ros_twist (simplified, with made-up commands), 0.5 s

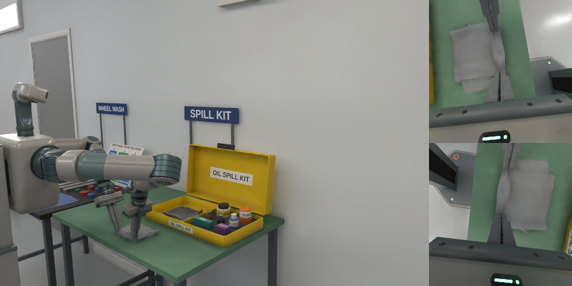R 386 -253 28, 0 26 -97, 100 0 0, 2. L 387 -115 28, 0 -42 -91, -100 0 0, 3. Base. Camera -503 -1559 697, 73 66 -16, 67 -74 -1

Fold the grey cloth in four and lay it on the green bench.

right_twist: {linear: {x: 0.001, y: 0.000, z: -0.003}, angular: {x: 0.00, y: 0.00, z: 0.00}}
right_gripper: {position: 0.018}
left_twist: {linear: {x: 0.002, y: -0.001, z: -0.003}, angular: {x: 0.00, y: 0.00, z: 0.00}}
left_gripper: {position: 0.018}
cmd_vel: {linear: {x: 0.000, y: 0.000}, angular: {z: 0.000}}
